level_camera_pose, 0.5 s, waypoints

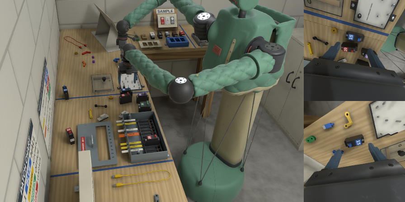R -157 1026 1904, -1 100 -1, 0 -1 -100, 82. L -102 1008 1530, -5 100 1, 97 5 23, 83. Base. Camera 1137, 3 60 80, 100 -5 0
R461757726499600499500499400082 L475752632495600501597505523083 B500500500

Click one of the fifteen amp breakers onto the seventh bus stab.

R461758726500600500501500400082 L473758636500600500597500523083
